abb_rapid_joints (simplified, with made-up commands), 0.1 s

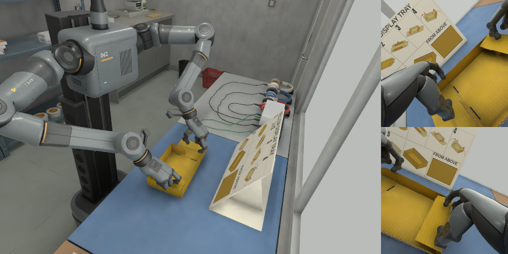R joints 34 80 -68 125 27 -36 83, 503 -184 875, -4 28 -96, 100 8 -2, 34, tips 17 12 110, 27 81 113, 6 44 75, -13 40 67. L joints 91 50 -115 122 36 -56 112, 507 33 894, -5 -1 -100, -100 8 5, 34, tips 17 -12 112, 27 -81 113, 6 -44 75, -13 -40 67. Torso joints 680. Camera 828 -699 1541, -36 75 -56, 87 49 10
T_ROB_R: MoveAbsJ [33.9,80.2,-68.5,125.3,27.4,-36.2,82.8], v10, fine, tool0;
T_ROB_R: g_MoveTo 33.6;
T_ROB_R: Set_thumb [17.5,12.3,110.1];
T_ROB_R: Set_index [27.0,81.1,113.2];
T_ROB_R: Set_middle [5.6,43.8,74.6];
T_ROB_R: Set_ring [-13.1,40.5,66.6];
T_ROB_L: MoveAbsJ [91.3,50.1,-115.2,121.6,35.7,-56.4,111.5], v10, fine, tool0;
T_ROB_L: g_MoveTo 34.1;
T_ROB_L: Set_thumb [17.3,-12.0,111.6];
T_ROB_L: Set_index [27.0,-81.2,113.0];
T_ROB_L: Set_middle [5.6,-44.0,74.8];
T_ROB_L: Set_ring [-13.1,-40.4,66.8];
Set_torso [680.2];

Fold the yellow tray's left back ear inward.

T_ROB_R: MoveAbsJ [32.7,79.0,-68.7,123.3,25.8,-35.3,83.2], v100, fine, tool0;
T_ROB_R: g_MoveTo 30.4;
T_ROB_R: Set_thumb [15.8,16.2,112.6];
T_ROB_R: Set_index [27.0,81.7,113.8];
T_ROB_R: Set_middle [5.6,43.8,74.1];
T_ROB_R: Set_ring [-13.2,39.7,66.7];
T_ROB_L: MoveAbsJ [92.8,51.6,-115.8,117.9,43.6,-56.0,107.5], v300, fine, tool0;
T_ROB_L: g_MoveTo 34.2;
T_ROB_L: Set_thumb [17.3,-11.3,111.9];
T_ROB_L: Set_middle [5.6,-44.0,74.7];
T_ROB_L: Set_ring [-13.2,-40.3,66.6];
Set_torso [679.2];
